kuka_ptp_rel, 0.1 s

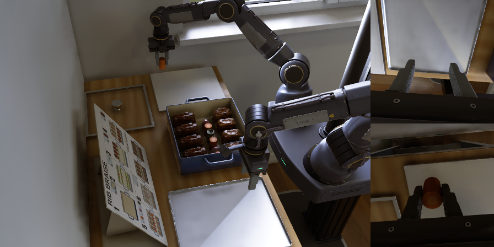R joints 29 45 -12 52 -8 71 55, 514 -566 948, 0 0 -100, -100 1 0, 28. L joints 7 10 16 109 -25 67 19, 392 227 1053, 0 0 -100, -1 -100 0, 53. Torso joints 537. Base. Camera 729 889 1946, -16 -71 -68, -98 22 0

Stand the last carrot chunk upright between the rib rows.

R: PTP_REL {A1 -1.63, A2 -2.59, A3 -0.28, A4 1.23, A5 -0.40, A6 1.67, A7 0.85}
R: GRIP(23.3)
